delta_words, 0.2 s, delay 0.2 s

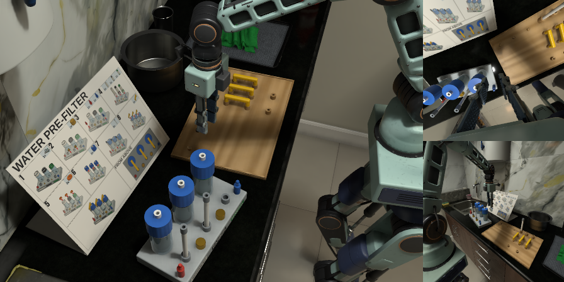R -9 855 811, -1 100 0, 50 1 87, 31. Base. Camera 1082, 0 75 66, 100 0 0

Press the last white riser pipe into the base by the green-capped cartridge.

R down 7 away 128 tipaway 0
